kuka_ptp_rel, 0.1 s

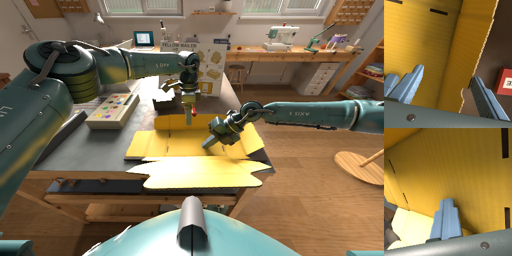R joints 95 44 -108 106 -65 42 48, 439 -53 24, 1 63 -78, 1 -78 -63, 0. L joints 106 2 -113 55 -61 84 139, 548 13 82, -6 0 -100, 100 2 -6, 72. Torso joints 253. Base. Head 0 42. Camera 111 0 408, 75 0 -67, 0 -100 0

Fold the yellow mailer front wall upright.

R: GRIP(0.4)
L: PTP_REL {A1 -1.34, A2 -1.92, A3 -0.04, A4 -5.11, A5 -0.07, A6 1.09, A7 -2.64}
L: GRIP(76.4)
